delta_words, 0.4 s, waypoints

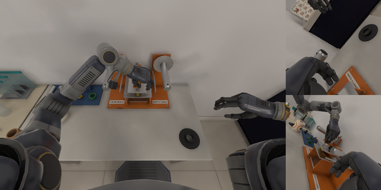R 337 409 207, -41 88 24, -76 -47 44, 49, tips 15 15 125, 24 79 126, 6 79 125, -10 40 66, -21 39 59. L -2 423 352, 5 98 21, -100 3 9, 24, tips 12 -31 123, 23 -71 125, 6 -71 125, -10 -40 66, -21 -39 60. Base. Head 0 54. Camera 671, 0 81 58, 100 0 0

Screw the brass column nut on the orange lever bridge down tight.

R left 2 away 2 tipaway 0 open 1t500499500i500500500m500500501r500500500l500500500 L left 29 down 1 away 26 tipaway 0 open 9t503510502m500501500r500500500l500500500 B500500500
